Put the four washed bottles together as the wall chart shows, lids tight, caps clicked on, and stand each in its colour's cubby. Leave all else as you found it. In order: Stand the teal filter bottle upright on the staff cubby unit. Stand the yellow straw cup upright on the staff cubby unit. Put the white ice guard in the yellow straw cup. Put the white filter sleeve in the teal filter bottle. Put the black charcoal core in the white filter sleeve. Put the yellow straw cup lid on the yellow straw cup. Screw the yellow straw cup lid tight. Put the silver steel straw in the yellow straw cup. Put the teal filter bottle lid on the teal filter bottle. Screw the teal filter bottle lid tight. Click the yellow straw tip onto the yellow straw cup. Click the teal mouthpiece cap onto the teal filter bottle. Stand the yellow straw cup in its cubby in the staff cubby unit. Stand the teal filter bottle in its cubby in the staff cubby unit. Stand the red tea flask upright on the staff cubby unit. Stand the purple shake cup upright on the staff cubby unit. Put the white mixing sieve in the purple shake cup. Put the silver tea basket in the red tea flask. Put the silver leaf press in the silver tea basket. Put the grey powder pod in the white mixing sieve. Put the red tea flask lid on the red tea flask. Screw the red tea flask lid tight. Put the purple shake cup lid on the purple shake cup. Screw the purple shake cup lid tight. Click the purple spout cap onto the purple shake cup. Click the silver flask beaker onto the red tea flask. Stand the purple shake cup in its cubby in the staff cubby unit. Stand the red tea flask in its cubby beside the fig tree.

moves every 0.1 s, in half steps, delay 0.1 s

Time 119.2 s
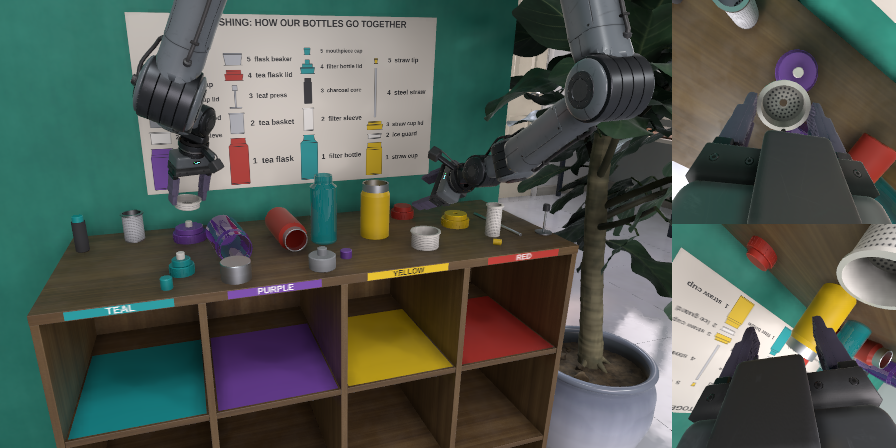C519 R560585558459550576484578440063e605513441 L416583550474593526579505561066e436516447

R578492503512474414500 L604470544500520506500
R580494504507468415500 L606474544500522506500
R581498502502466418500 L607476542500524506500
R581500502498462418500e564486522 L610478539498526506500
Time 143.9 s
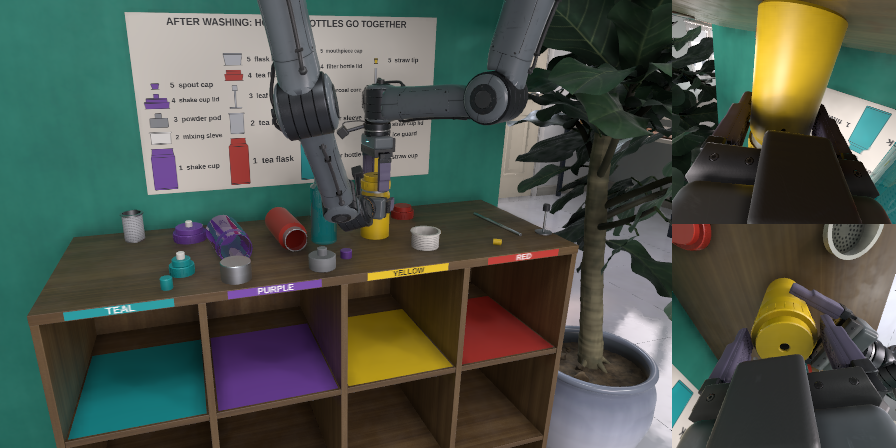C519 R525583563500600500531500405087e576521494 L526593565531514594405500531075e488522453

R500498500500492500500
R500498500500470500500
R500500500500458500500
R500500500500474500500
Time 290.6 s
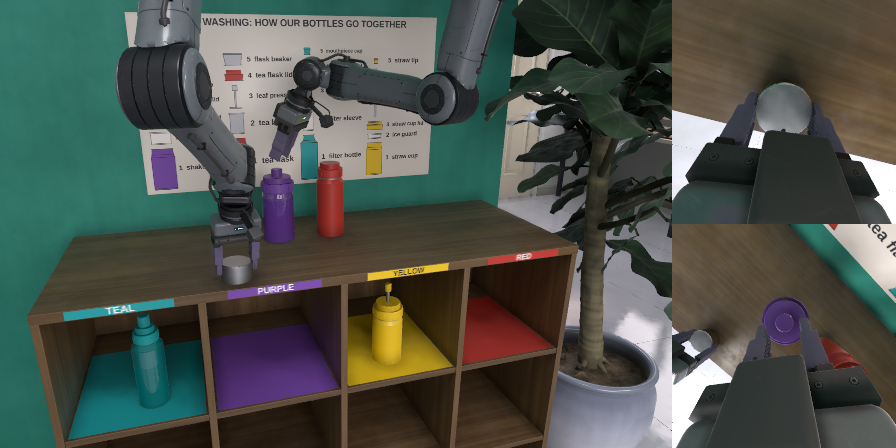C519 R466560556453587515522495597046e556522492 L445611496490597524592500539065e448511406

R554490469544426527540e603508479
R559502458552426523533e630500482
R555514453558432514500e630488472
R542522454562442507500e614480463
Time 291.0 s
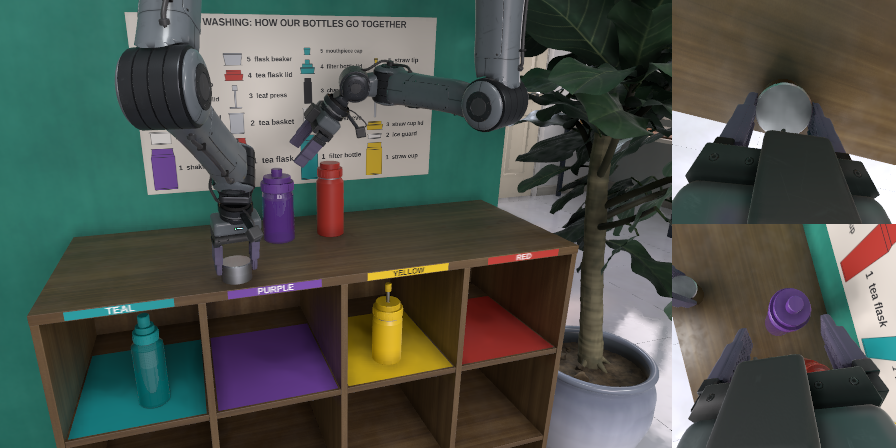C519 R478560548433573514473458587094e581522487 L445611496490597524592500540065e448511405

R532530459564454501500e595476458
R526534468565462497500e574476458 L500494500
R520536474565468491500e554478461 L506464508500502500500
R516538481566474487500e537482465 L513432520500506500500
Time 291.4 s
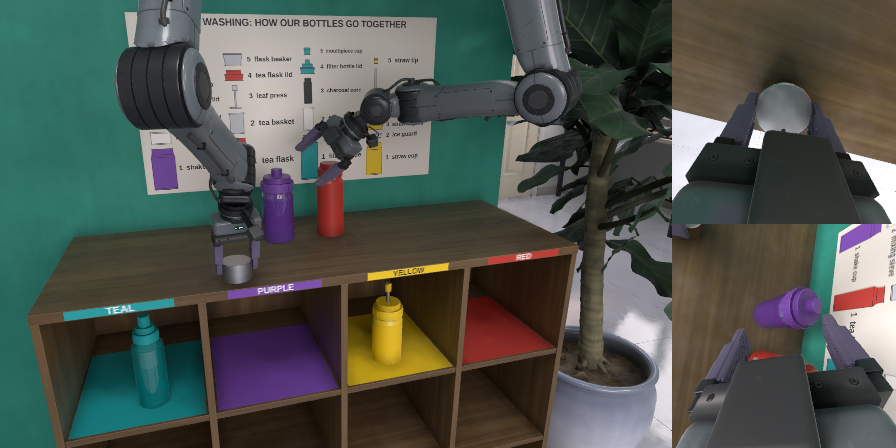C519 R484567541428564526450426544094e597517479 L446607497490597524592500539065e447511405

R515540490569480484500e522488467 L525418538500512500500
R517540499572484479500e509494469 L537414554498518499500
R520542510576488473500 L544414564498520499500
R523542521581492469500 L545416569498520499500
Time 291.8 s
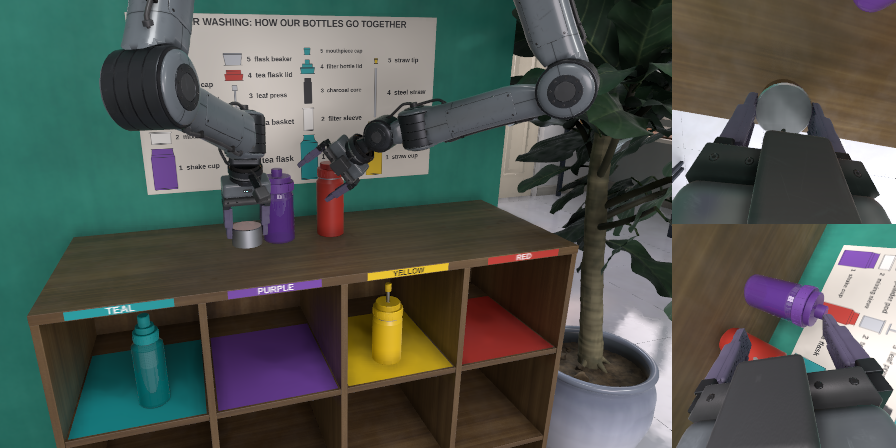C519 R488576540432554549435424494094e600516473 L453588507493597524596500528065e440513409

R529540531583496463500 L549422570498522499500
R532538540582500459500 L550426574500524500500
R538536550581504456500 L553430577500524500500
R541530555577506455500 L555434580498524499500
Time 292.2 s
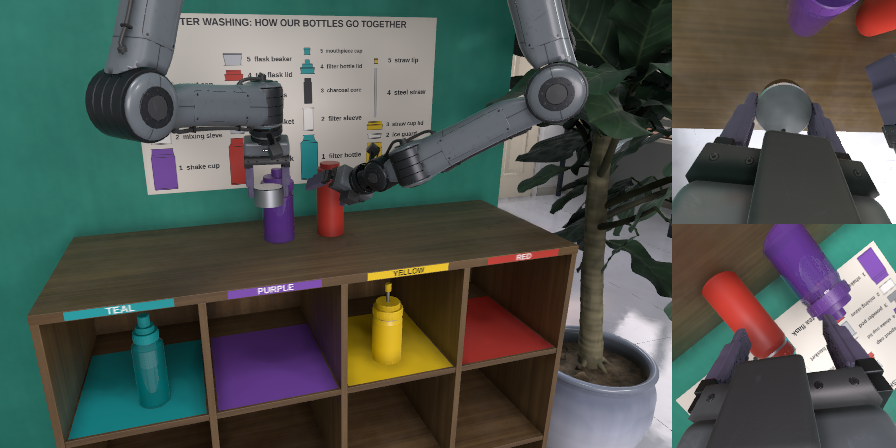C519 R495584549445533577418464456094e592519472 L464572523497597525599500510065e427519431

R537522548563508461500 L558442583499526498500
R529516537545508471500 L563448586501526498500
R516510519523504484500 L565458589502526499500
L564468592502528501500
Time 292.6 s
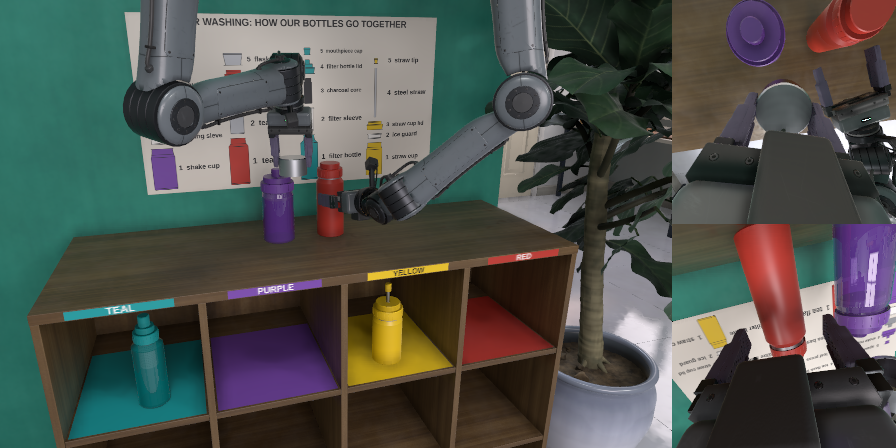C519 R501588557453514587412500453094e581522476 L477560542502597524600500490065e436523451

R501500502 L567480594501530498500
L564490592502530499500
L559504585504528499500
L550514572504522501500
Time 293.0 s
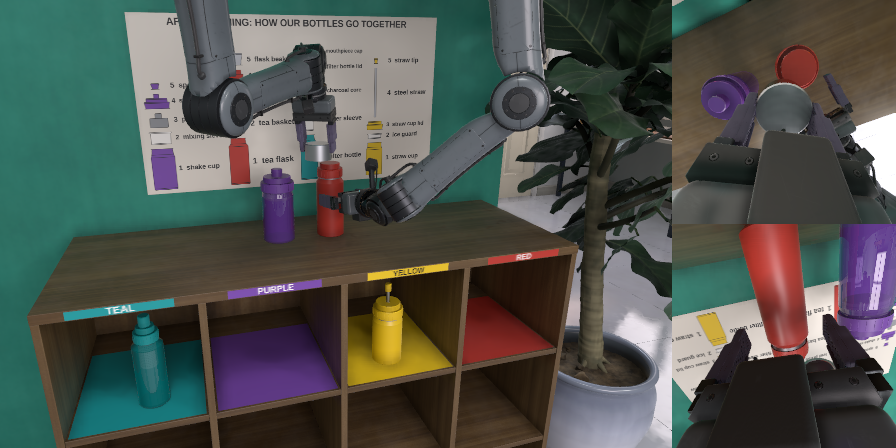C519 R501588557454514587412501453094e581522476 L492558563508597524595500468065e454521468

L532510542502512501500
hold
L498502499
hold
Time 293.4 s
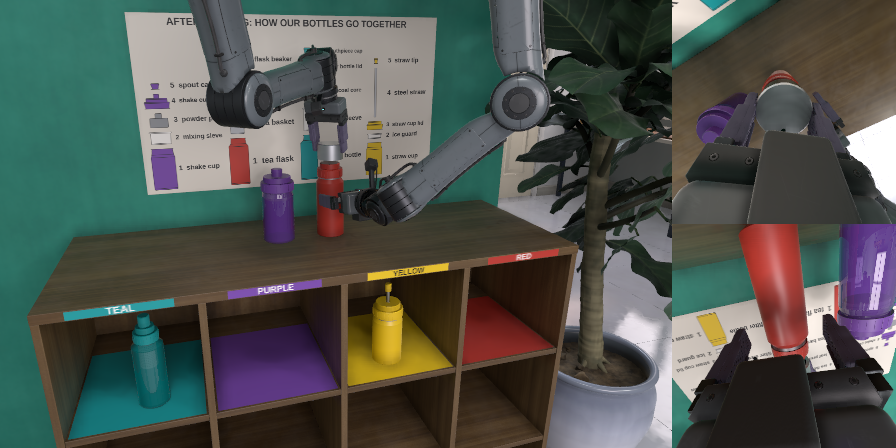C519 R501588557454514587412500453094e581522476 L496560568509597524593500463065e458520472

hold
L498504501
L498512501
L499516502
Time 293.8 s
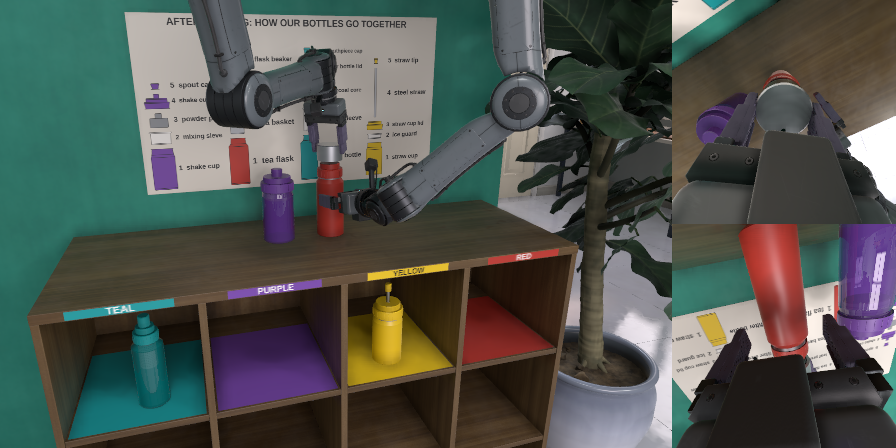C519 R501588557454514587412500453094e581522476 L495561568509597524593500463065e458520472

L499516502
L498518501
L498518499
L500518500
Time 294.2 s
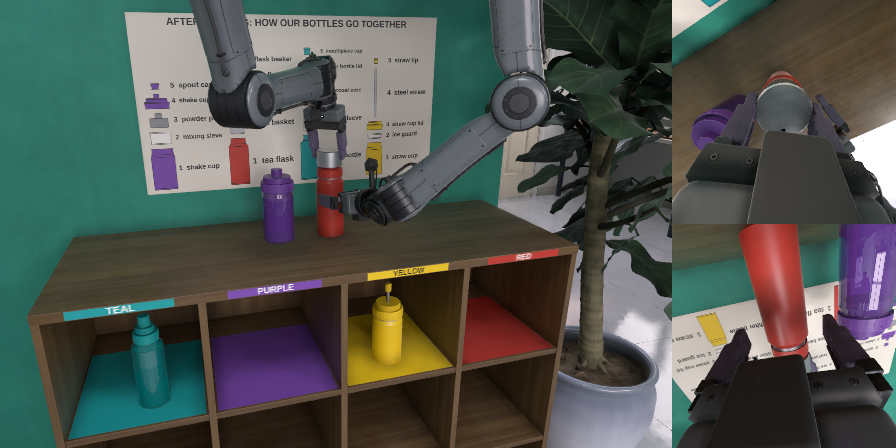C519 R501588557454514587412500453094e581522476 L495565568509597524593500463065e459520471

L500516500
L499520498498500499500
L499526498
L499524498
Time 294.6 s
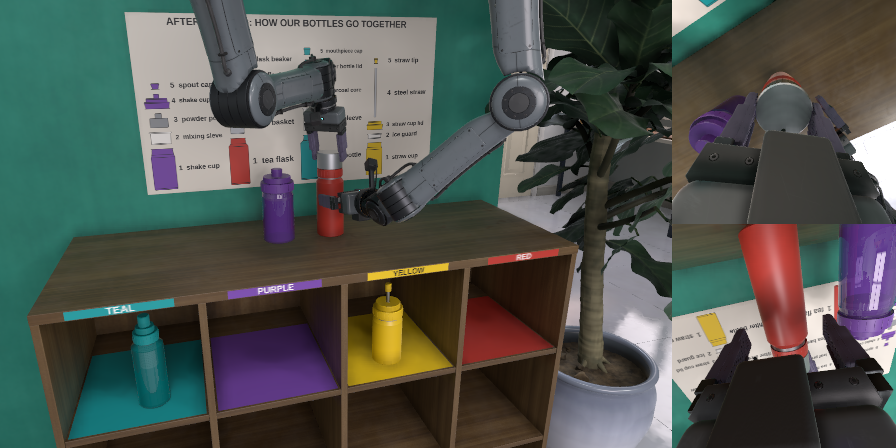C519 R501588557454514587412500453094e581522476 L496565569510596525593500463065e460520471

L497518495
L498510493498500501500
R501500498 L498500493
L499494498
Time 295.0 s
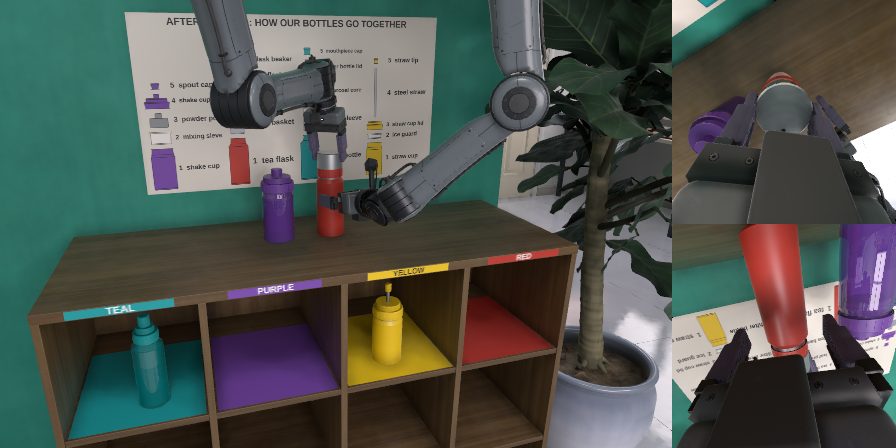C519 R501588557454514587412500453094e581522476 L495565568510596524593500463065e459520471

L499490502
hold
L500494500
hold
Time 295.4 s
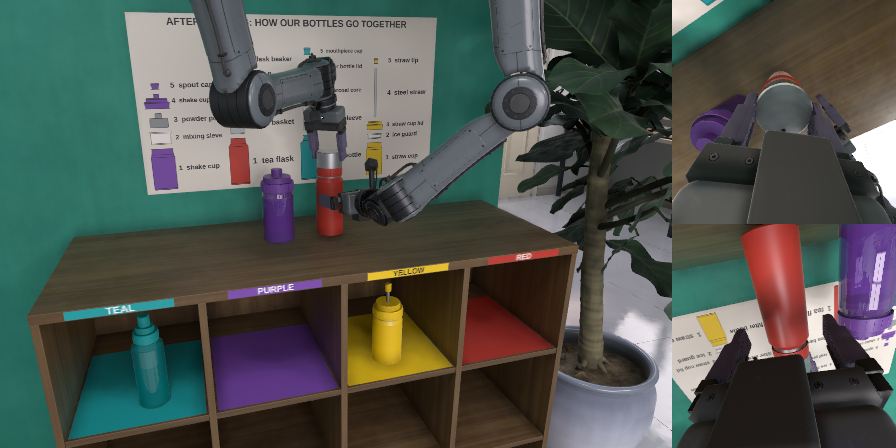C519 R501588557454515587412500453094e581522476 L495565569510597524593500463065e459520471

hold
hold
L500500500
L502504501500500500512
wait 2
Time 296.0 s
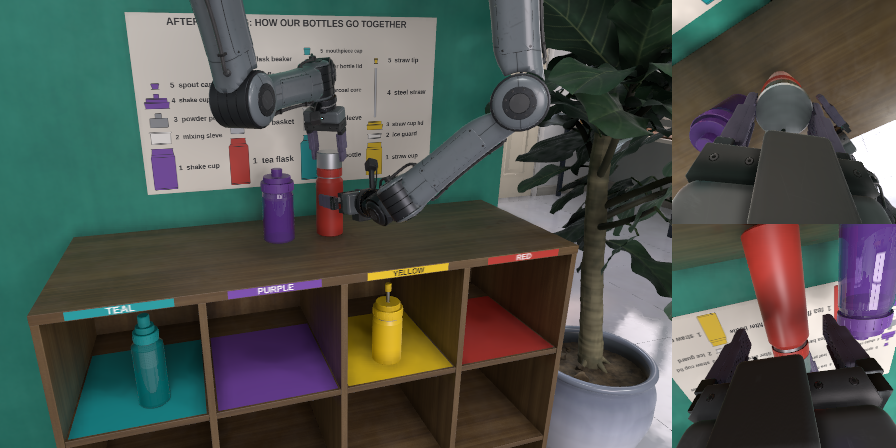C519 R501588557454515587412500453094e581522476 L495565568510597523593500463065e459520471

hold
L498498499
L498482499
L499464498502504501500
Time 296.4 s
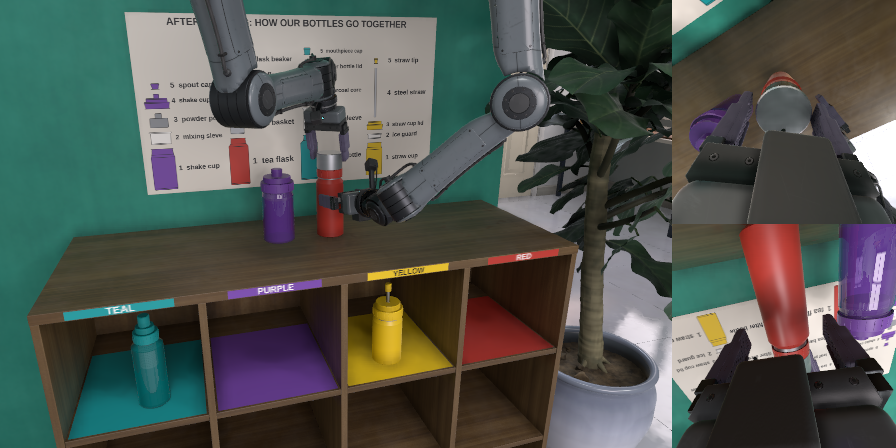C519 R501588557454514587412500453094e581522476 L495564569510597524593500463077e459520472

L490460491516524502500
L480464482530546504500
L473474478542558507500
L472480480549564512500
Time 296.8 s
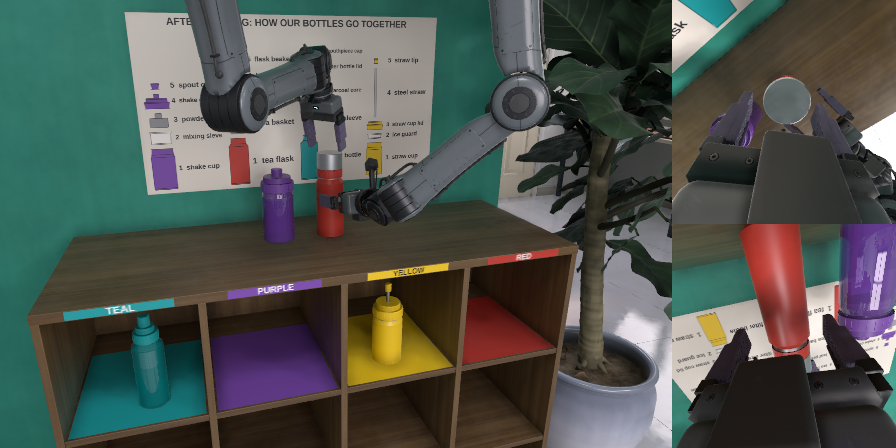C519 R501588557454515587412500453094e581522476 L492556566515592536581510442077e455523459

L470484481553564517500
L469486483557562520517e478500407
L471490486558556524500e449496423
L475496485557550526500e416492437
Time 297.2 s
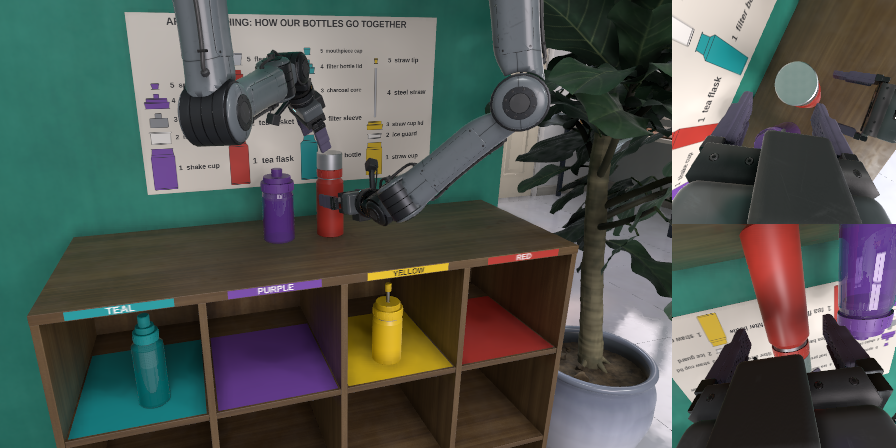C519 R501588557454515587412500453094e581522476 L486552562526575561543547423077e449523440

L478500481556544530500e407486445
L484504477555536534500e421480447
L490514468555530542500e445476445
L493526459554526550500e464478444
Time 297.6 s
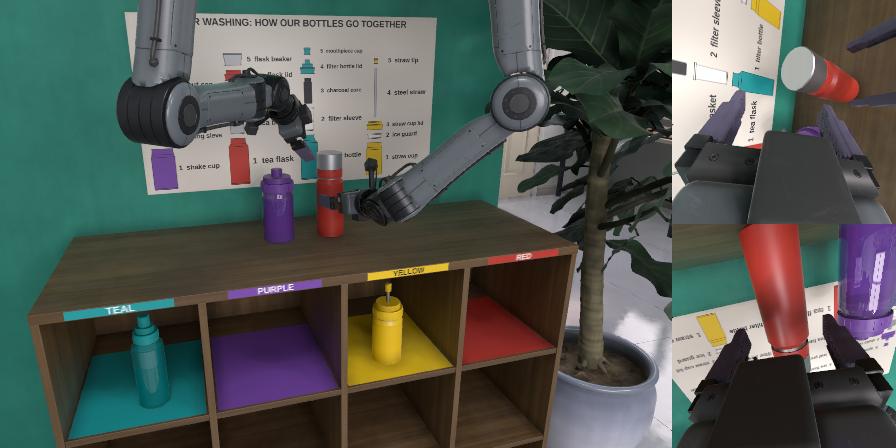C519 R501588557454515587412500453094e581522476 L482552558532552579503583444094e432519428

L493538452552518560500
L491548450548512567500
L486558453543506576500
L478568461537502583500
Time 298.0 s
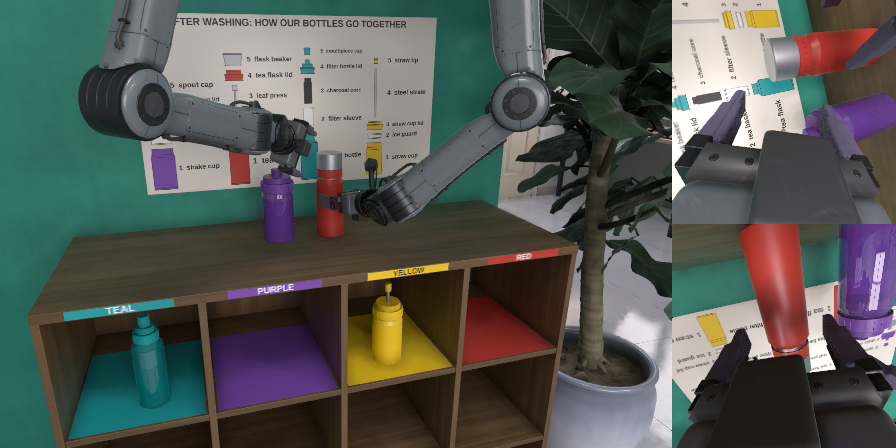C519 R501588557454515587412500453094e581522476 L480562547523534591455587479094e430516419

L470574475530498585500
L460576489526496586500
L456574502519494582500
L453570512514494577500
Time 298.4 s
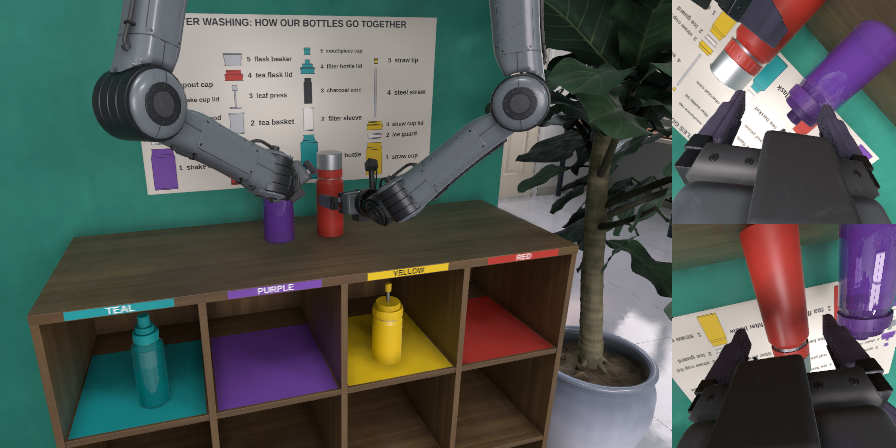C519 R501588557454515587412500453094e581522476 L472578542503521598410544494094e437519424

L456560517509494565500
L462546516505494549500
L479526509501498527500
L493510502500500508500
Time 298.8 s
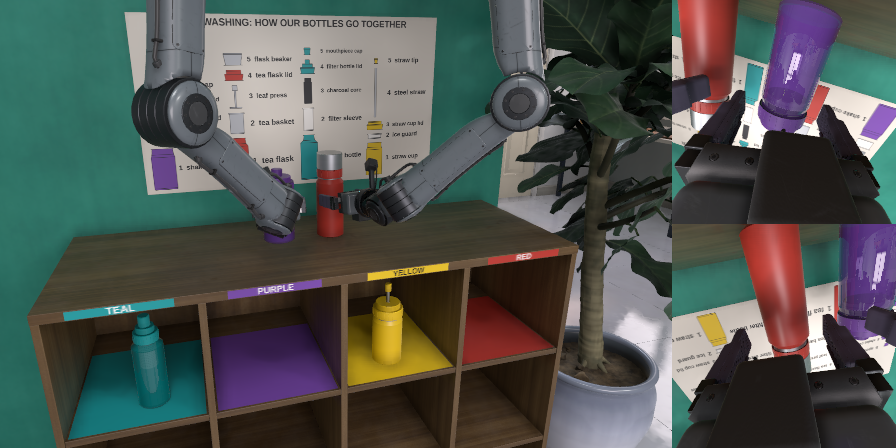C519 R501588557454514587412500453094e581522476 L464590545492514599400501491094e442522434

hold
hold
R487506523 L496506528498498499500
R474510547 L493510554
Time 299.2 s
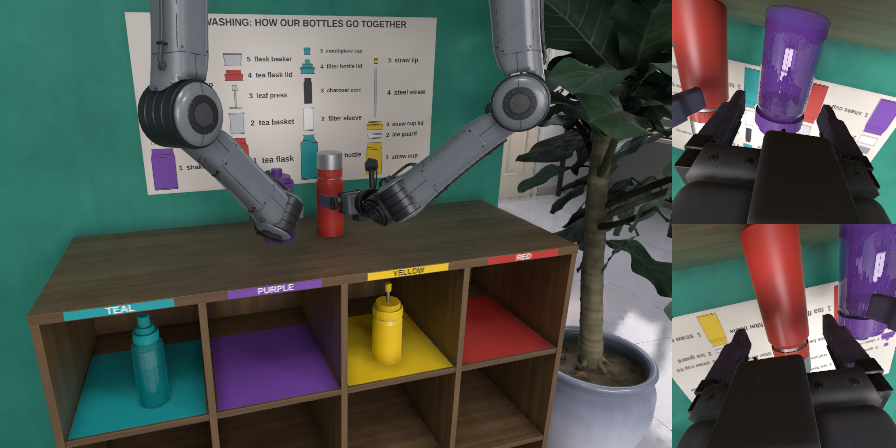C519 R501588557454515587412500453094e580522477 L463591546491514599400500491094e443523437

R472508557501500502500 L494506565
R477508545 L498508551
R486506529 L499506535
R488502520500500500460 L497504524499500498460
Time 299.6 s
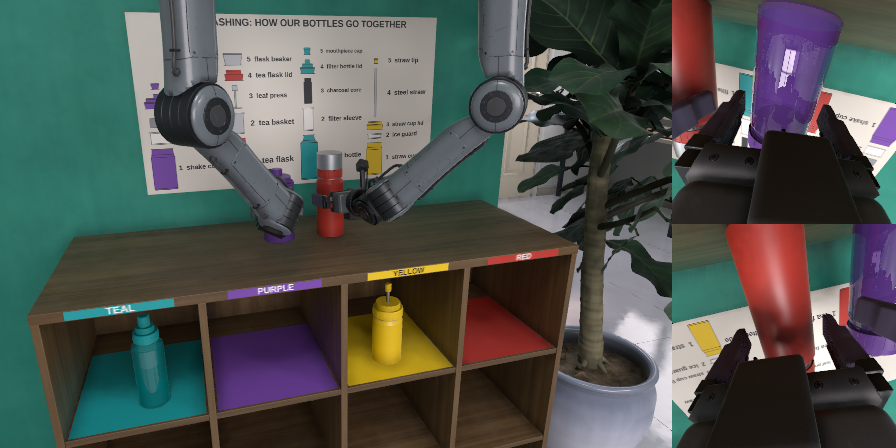C519 R495590568454513588412500453094e572524483 L462593558491514599400500491094e446524446

R495504509498500499460 L499502512501500498460
R498502501498500499460 L500502500500500500460
L501500498500500500460
R500498500500500500460 L500500500500500500460
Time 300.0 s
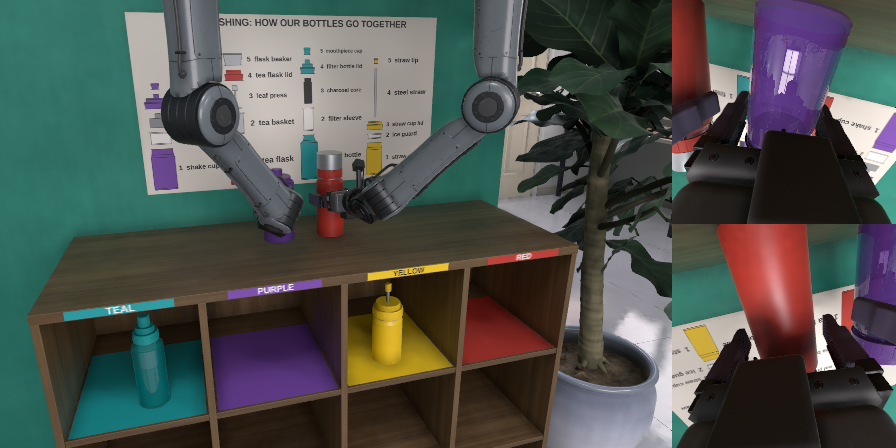C519 R494590570454514587412500453082e571524484 L462593560491514599400501491080e446524448

R500500500500500500460 L500500500500500500490
R500500500500500500490 L500500500500500500490
R500500500500500500490 L500500500500500500490
R500498500502500501490 L500498500
R500486500 L500486500
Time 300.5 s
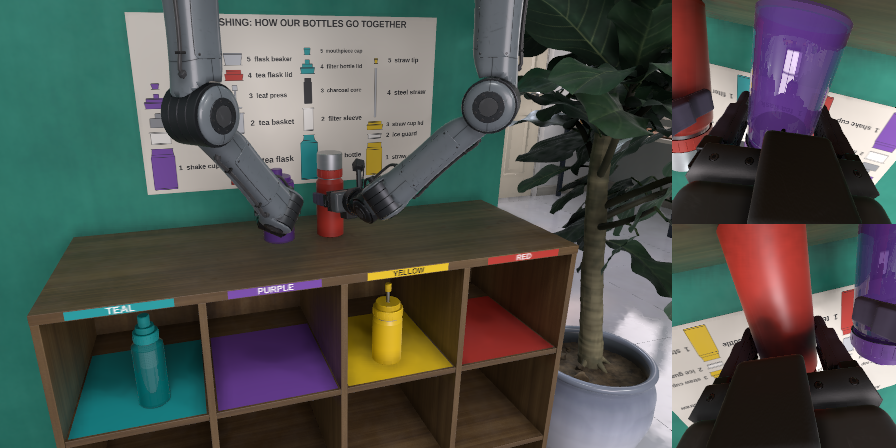C519 R494590570453514587412500453071e571524484 L462593560491514599400501491080e446524448

R505472497500500500500 L497472495
R528460483500502500500 L490462468500498500500
R556456462499504502500 L482458437500494500500
R576470442498504501500 L473468410500494500500e470482413
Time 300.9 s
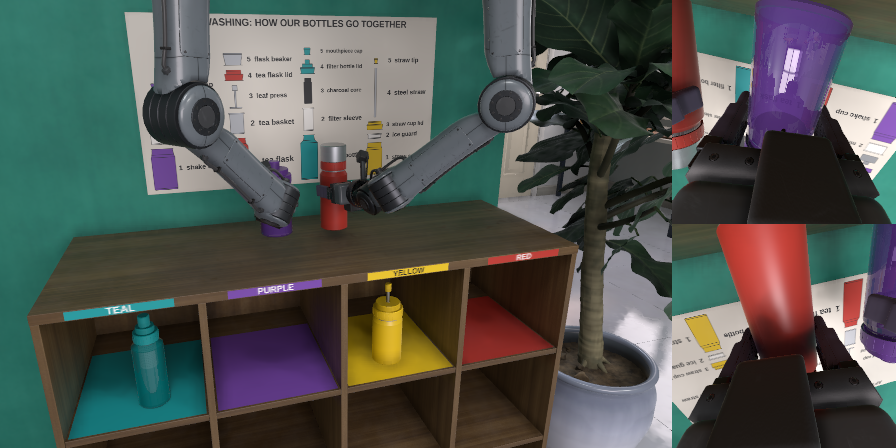C519 R501583565455515588411499454071e583522480 L459585553489515598401501489080e440522437

R586482437499506502500 L466482399502494501500
R587494435502508501500e555476443 L459494395502492501500
R585502432502508501500 L458504397502492501500
R576508436504508499500 L464510407502492501500
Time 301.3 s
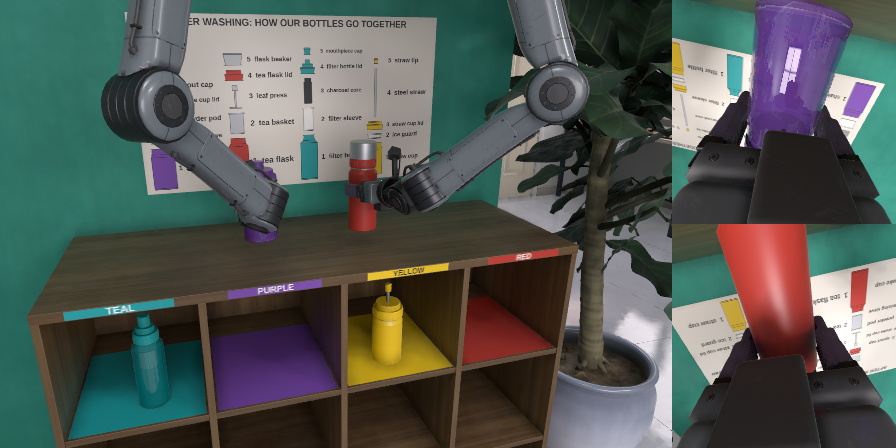C519 R520581551459516590409499459071e597516468 L451584530484515598401501484080e435517419

R561510446504508499500 L471510424502494501500
R533506470 L483506458
L493502488
R501498504
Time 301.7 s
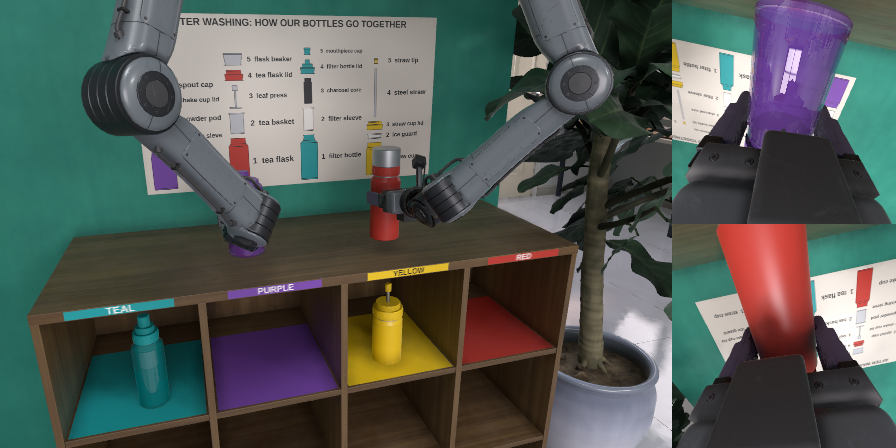C519 R529583543463514592407500462071e600514463 L447585519481514597402501481080e434514413

hold
hold
hold
B496499500
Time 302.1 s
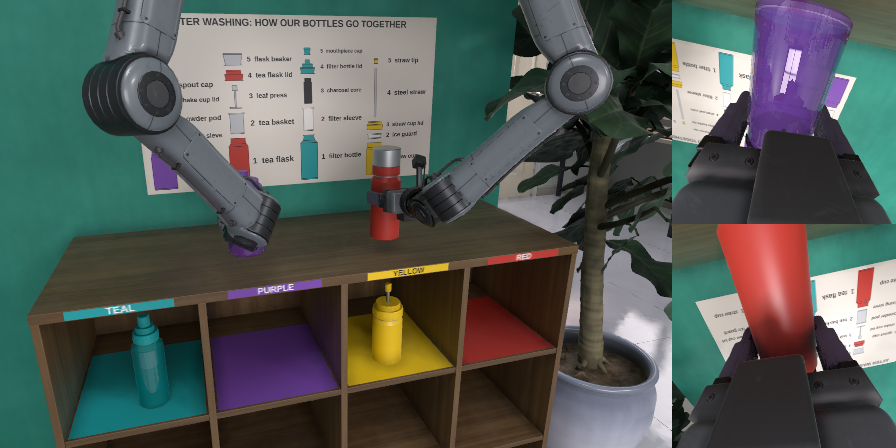C519 R529583543463514592407500462071e600514463 L447585519481514597402501481080e434515413

B488495500
B476490500
B464486501
B454482501
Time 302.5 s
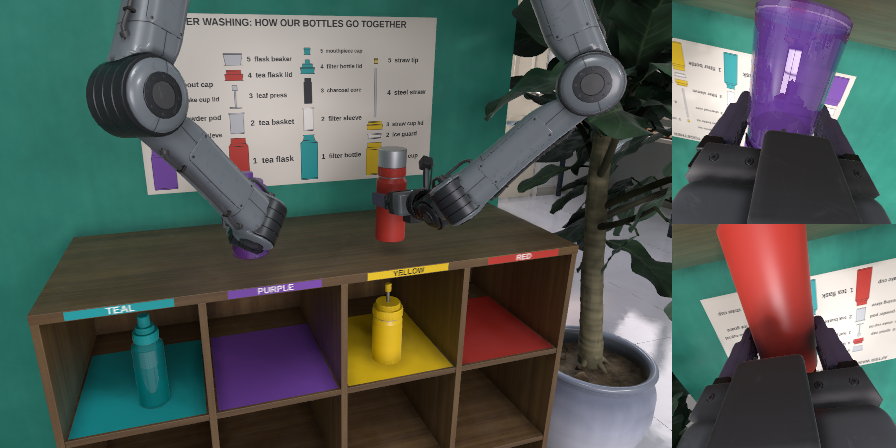C519 R535583535463514592407500462071e606514455 L454585511481514597402501481080e441515405

B448480501
B444478501
B444478501
B447479500
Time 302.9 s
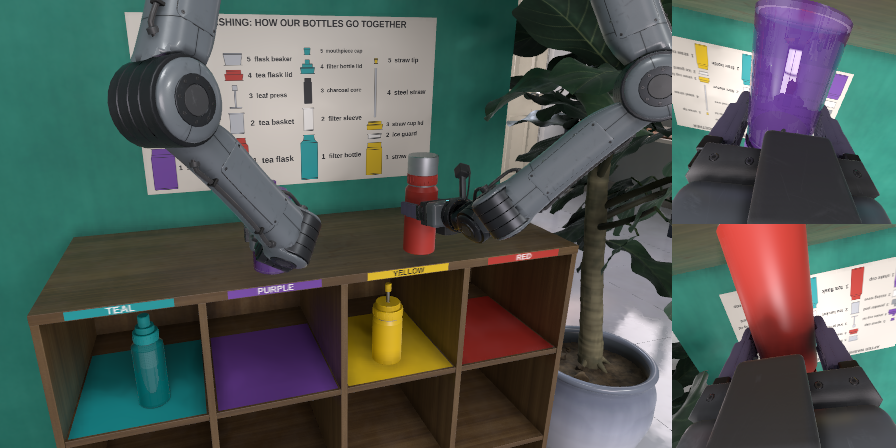C519 R551583514462514591408500462071e622514434 L470585490481514597402501481080e457515384

B452481500
B460484501
B470488501
B483493500
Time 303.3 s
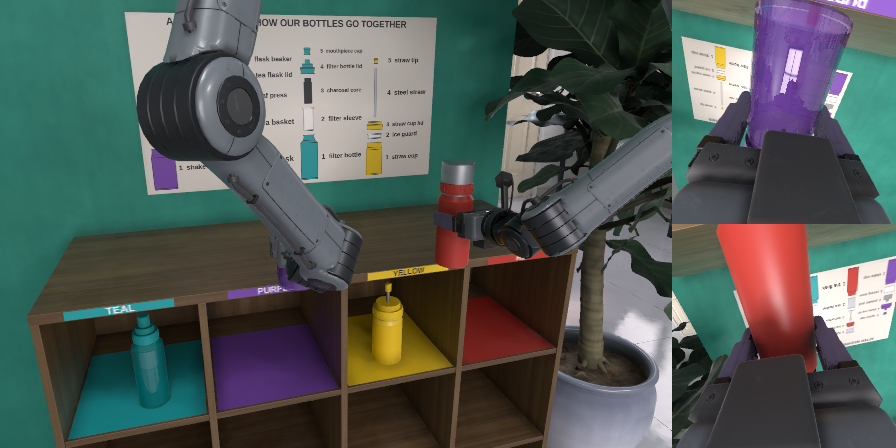C519 R563583498462514591408500462071e634514419 L482585474481514597402501480080e469515369

L496498505
hold
hold
hold
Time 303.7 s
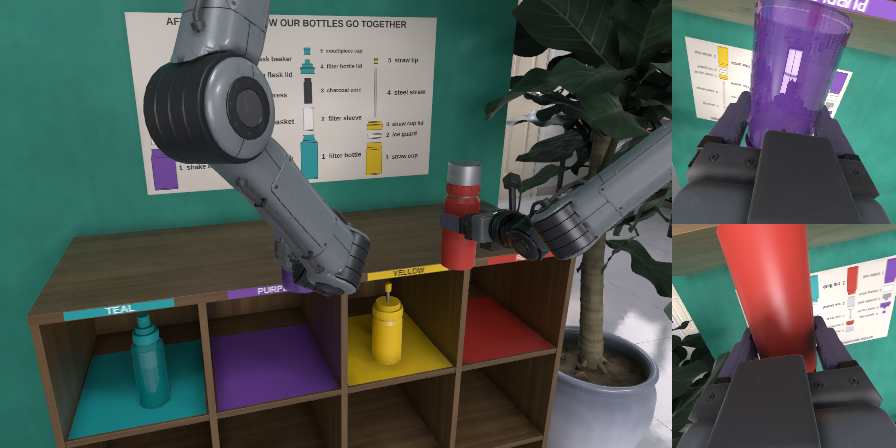C519 R563583498462514591408500462071e635514418 L482585474481514597402501480080e470515368

hold
hold
hold
R500502500 L500502500
R500508500e500510500 L500510500e500510500
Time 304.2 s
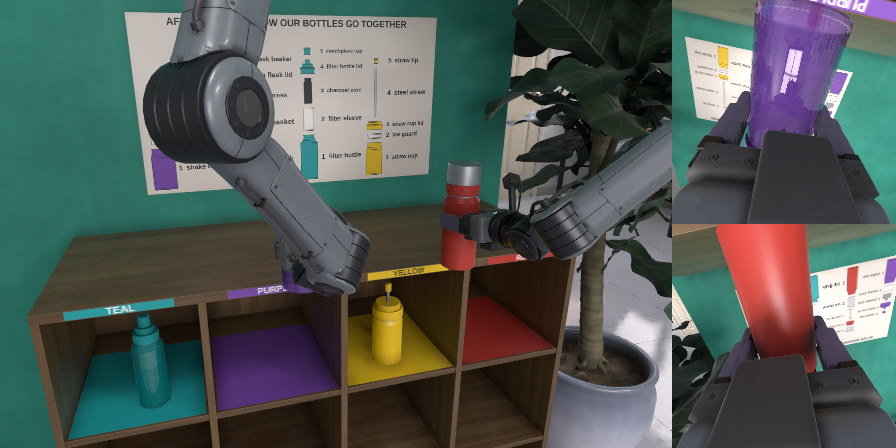C519 R563583498462514591408500462071e635514418 L483585473481514597402501480080e470515368

R499518502e502520501 L499518502e498520499
R500526500e502530499 L500526500e499530498
R500534500e502536499 L500536500e499536498
R500542500e500542500 L500544500e501542502
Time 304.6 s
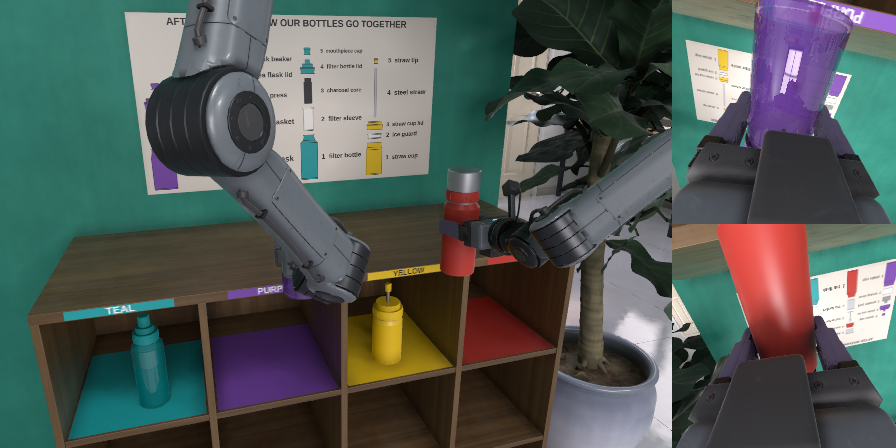C519 R563588498462514591408500462071e635521418 L483591473481514597402501480080e470521368

R499548502e494544500 L499550502e505544505
R499546502e494542500 L499546502e505542504
R500540500e500540500 L500540500e500540500
R500540500e500540500 L501542498e500540500
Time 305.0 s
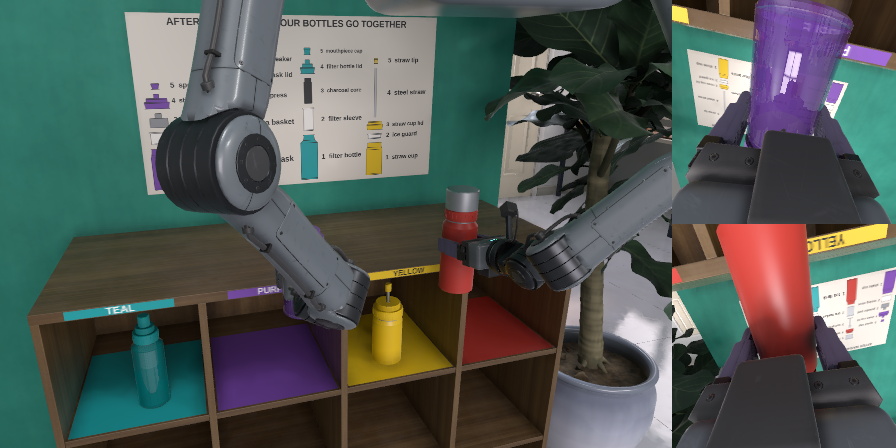C519 R563599498462514591408500462071e634530418 L482601474481514597402501480080e471531369

R500538500e502540501 L500540500e500540500
R500538500e502540501 L499538502e498540499
R500540500e500540500 L500540500e500540500
R500538500e500540500 L500538500e500540500
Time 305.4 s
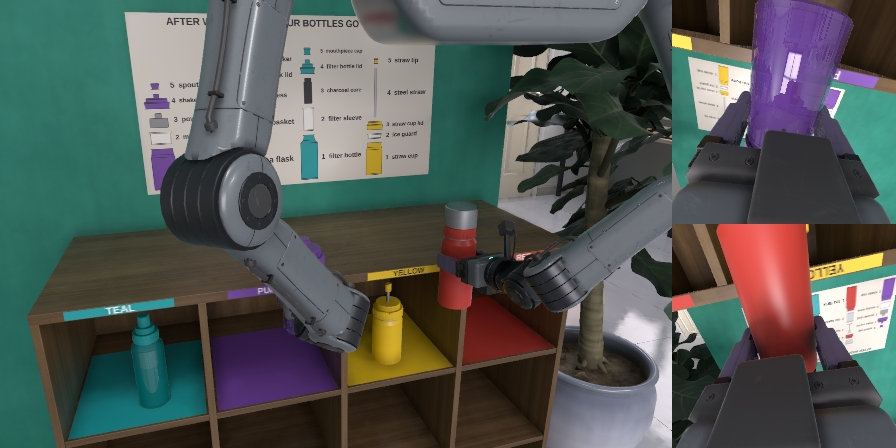C519 R563608498462514591408500462071e634539418 L483610473481514597402501480080e471540369

R499538502e500540500 L500540500e500540500
R499538502e502540499 L500538500e499540498
R500540500e502540499 L500540500e501540498
R500542500e500540500 L500542500e500542500
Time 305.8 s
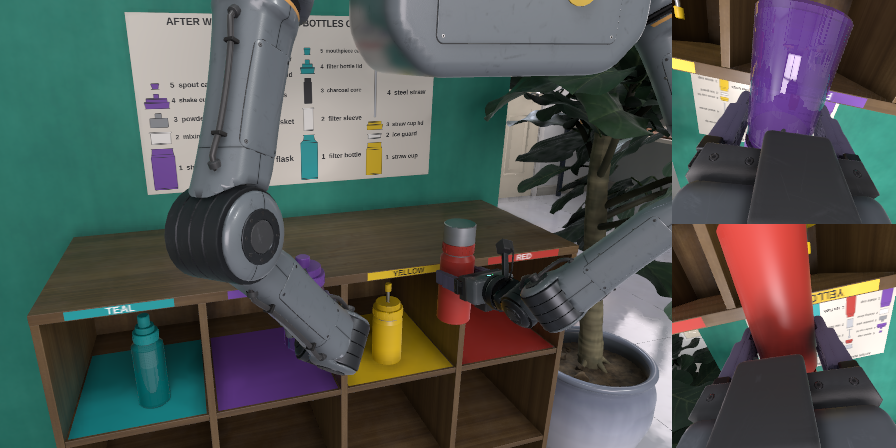C519 R563617498462514591408500462071e634548418 L483619473481514597402501480080e471549368

R500538500e502540501 L499540502e498540499
R499536502e502540501 L499538502e498540499
R500538500e502540501 L500540500e500540500
R500540500e501540498 L500540500e500540500
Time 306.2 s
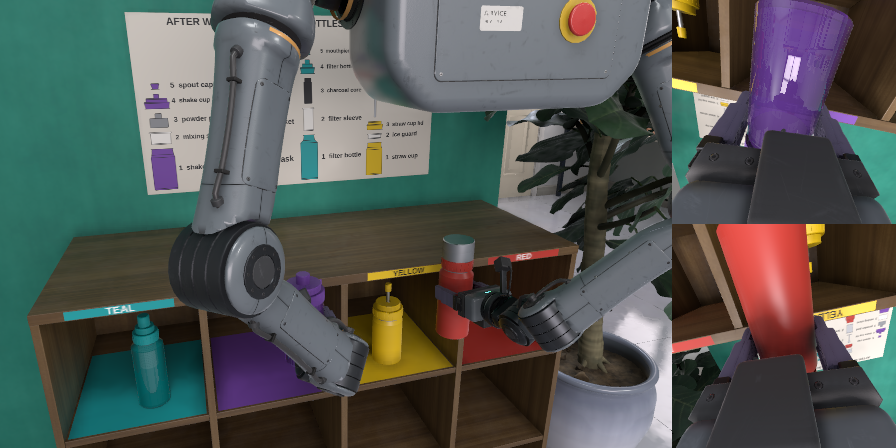C519 R563626498462514591408500462071e634558418 L483629473481514597402501480080e471558369

R500540500e501540498 L500540500e500540500
R500538500e502540501 L500538500e498540499
R500538500e502540501 L500540500e500540500
R499540502e500540500 L499540502e500540500
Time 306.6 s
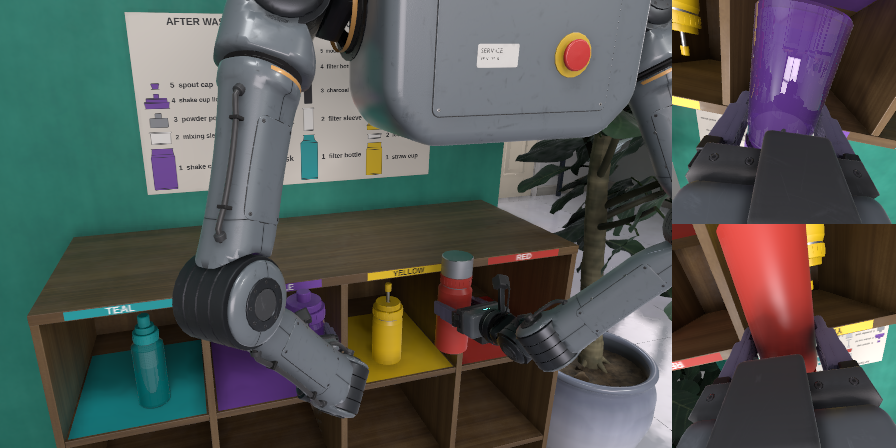C519 R563635498462514591408500462071e634567418 L483638473481514597402501480080e471567369

R499540502e500540500 L499540502e500540500
R500536500e502538499 L499536502e499540498
R500530500e507536498 L500532500e495538495
R502522501e511532499 L501524498e491532493
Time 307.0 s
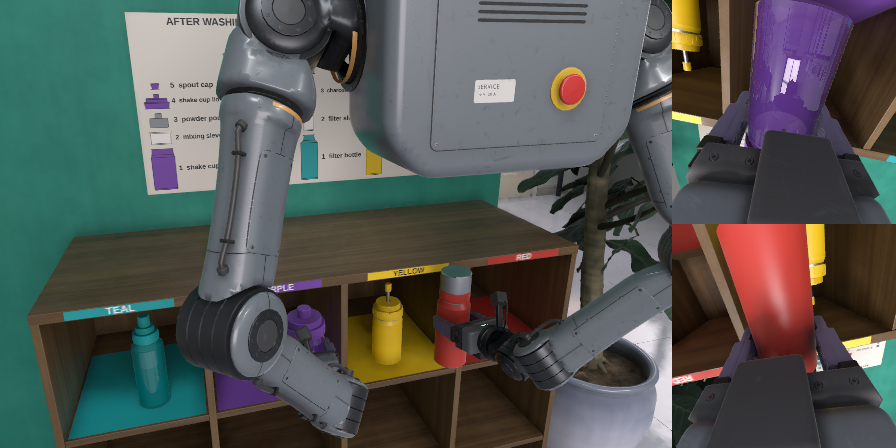C519 R563644498462514591408500462071e634575418 L482646474481514597402501480080e471576368

R500514500e506520500 L500514500e495520496
hold
hold
hold
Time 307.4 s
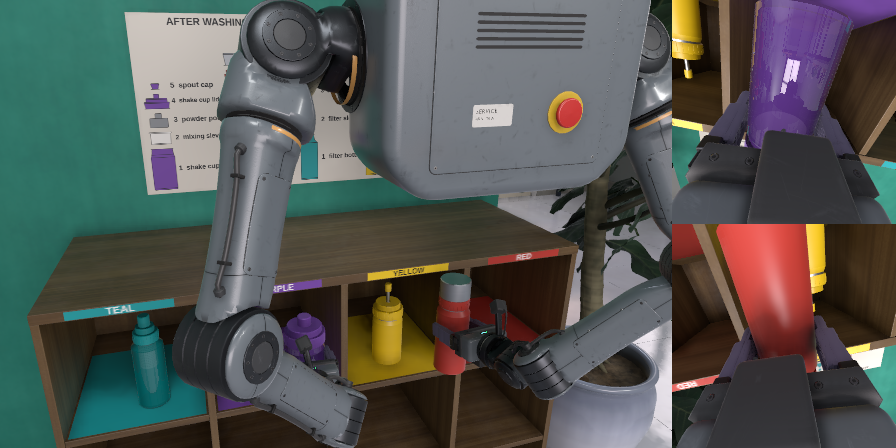C519 R563646498462514591408500462071e635578418 L482649473481514597402500480080e470578368

hold
hold
R538510519500506500500 L473534515500496500500
R577520536500510500500 L445566534502492501500
R599524548502512501500 L442564561502494501500
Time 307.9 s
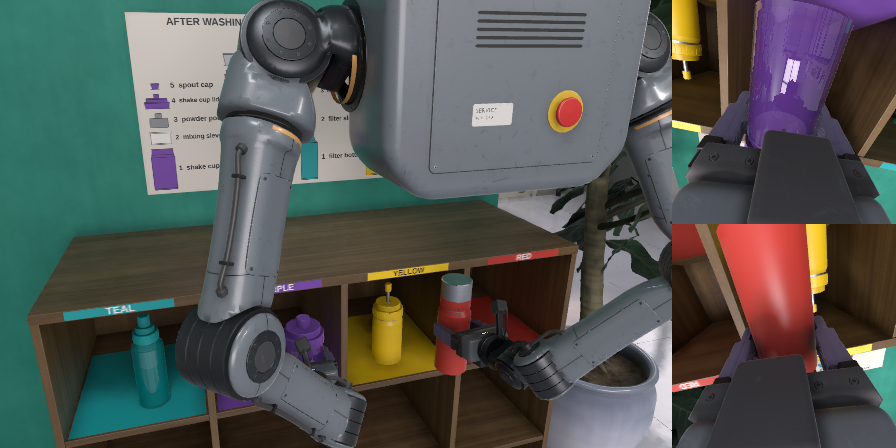C519 R569648500465515592406499465071e636578419 L478654475479514597402500478080e473582374

R604526552500514500500 L451546578499496502500
R603530549500516500500 L455526595498496501500
R603528547501516498500 L464512608
R604528550501516498500 L467506611
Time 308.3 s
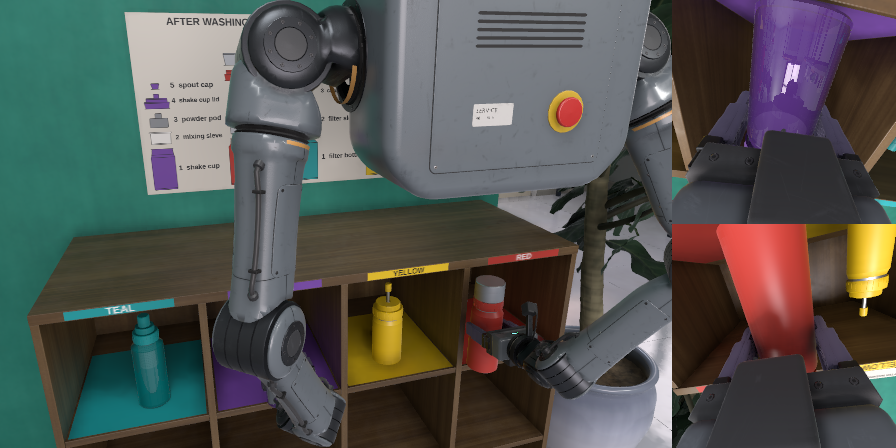C519 R592655511475514596403499475071e637578422 L467663494476513596403500475080e475587393

R599526555500514500500 L472508602
R560520569500510500500 L480514573
R515512589500506500500 L489518539
R482508603 L494516513
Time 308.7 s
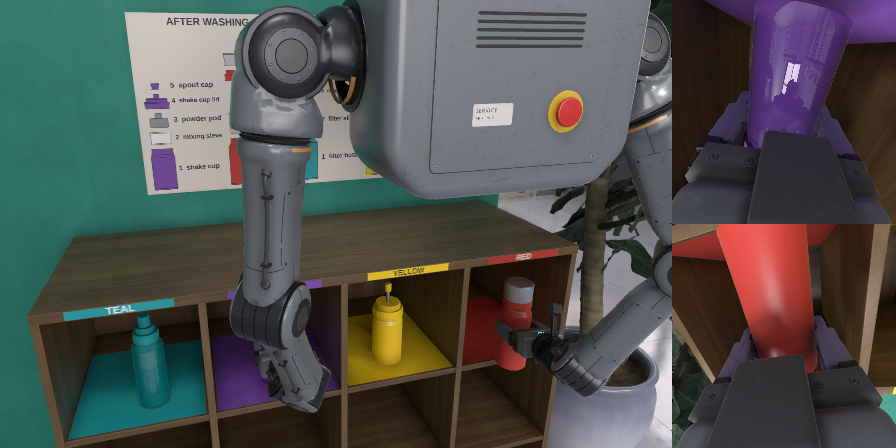C519 R608660525483514598401500483071e634581431 L462666513476513596403500476080e478587411

R470506608 L497510503
R469506603
R474506592
R485512562 L502504499
